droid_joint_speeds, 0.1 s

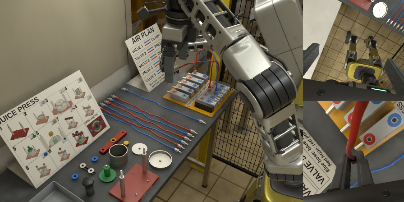R joints 92 44 -104 60 -98 84 -31, 557 -419 124, 0 -27 -96, -75 64 -19, 11. L joints 162 22 -128 67 149 -115 36, 361 182 563, 0 0 -100, 0 -100 0, 110. Torso joints 466. Base. Camera 183 828 952, 28 -75 -60, -93 -36 0

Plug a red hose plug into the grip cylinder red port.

[0.10, 0.03, -0.30, 0.06, -0.31, 0.32, -0.78, 1.00, 0.00, 0.00, 0.00, 0.00, 0.00, 0.00, 0.00, 0.00, 0.000, 0.000, 0.000, 0.00]
